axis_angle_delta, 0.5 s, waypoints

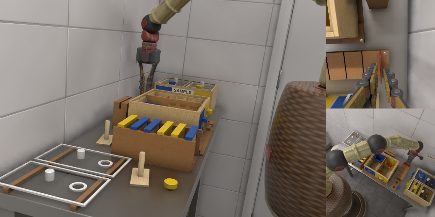R 642 -509 97, 0 0 -100, 99 -11 0, 12. Base. Camera 384 802 349, 13 -96 -24, -98 -15 11

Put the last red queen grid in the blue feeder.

position: 0.1 0.1 -3.5
base: 0.0 0.0 0.0
